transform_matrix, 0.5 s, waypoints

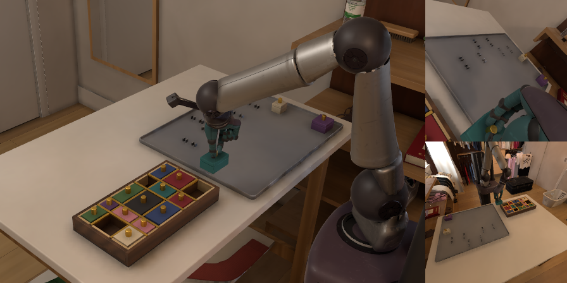R 479 -47 128, 1 -1 -100, 24 -97 1, 7, tips 15 35 125, 24 57 126, 6 57 126, -10 42 59, -22 40 54. Base. Camera -55 990 880, 39 -75 -53, -87 -50 6
matrix: 0.970 0.243 0.006 0.479 0.243 -0.970 -0.007 -0.047 0.004 0.008 -1.000 0.128; gripper: 0.007; thumb: 0.015 0.035 0.125; index: 0.024 0.057 0.126; middle: 0.006 0.057 0.126; ring: -0.010 0.042 0.059; little: -0.022 0.040 0.054
base: 0.000 0.000 0.000

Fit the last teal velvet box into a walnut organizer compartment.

matrix: 0.970 0.244 0.002 0.486 0.244 -0.970 -0.002 0.025 0.002 0.003 -1.000 0.102; gripper: 0.000; thumb: 0.015 0.041 0.123; index: 0.023 0.054 0.125; middle: 0.007 0.053 0.124; little: -0.021 0.040 0.055
